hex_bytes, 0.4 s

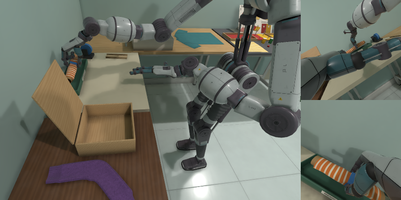R -435 520 922, -7 99 -11, -98 -9 -19, 22, tips 21 28 154, 22 86 155, 9 56 79. L 32 565 823, -47 88 6, 88 47 3, 119, tips 155 -9 50, 37 -177 119, 6 -190 125. Base. Camera 1384, 4 64 77, 100 -6 0

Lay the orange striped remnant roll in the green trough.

7F0805843800800800F0C800800800800800800800800800800800800800800800000800800800800800800800800800800800800
